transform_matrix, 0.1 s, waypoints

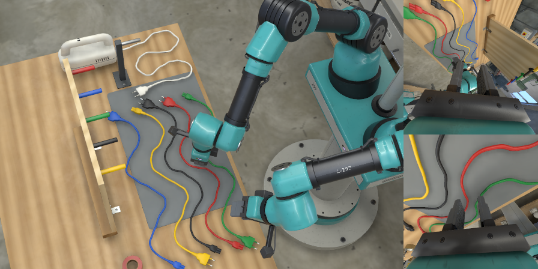R 640 13 60, 0 -1 -100, -54 -84 1, 30. L 639 291 306, 47 -42 -77, 76 -25 60, 30. Camera 957 691 1676, -19 -41 -89, -95 31 5
right matrix: 0.843 -0.538 -0.003 0.640 -0.538 -0.843 -0.007 0.013 0.001 0.007 -1.000 0.060; gripper: 0.030
left matrix: 0.448 0.760 0.470 0.639 0.870 -0.252 -0.423 0.291 -0.203 0.599 -0.774 0.306; gripper: 0.030

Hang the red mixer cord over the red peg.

right matrix: 0.884 -0.468 -0.003 0.646 -0.468 -0.884 -0.008 0.022 0.001 0.008 -1.000 0.032
left matrix: 0.446 0.761 0.470 0.639 0.871 -0.249 -0.423 0.291 -0.205 0.599 -0.774 0.306
